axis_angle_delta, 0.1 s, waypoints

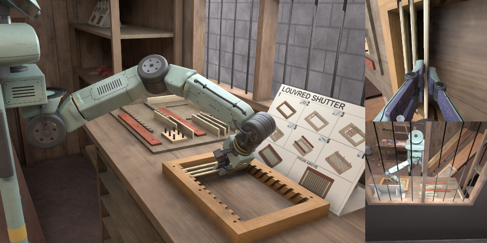R 707 -236 41, 0 64 -77, -1 -77 -64, 6. Base. Camera 121 -1072 541, 44 84 -32, 89 -46 1

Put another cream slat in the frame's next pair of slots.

position: -0.1 0.5 -0.6; rotation: -0.39 0.91 0.15 0.2; gripper: 0.0
base: 0.0 0.0 0.0
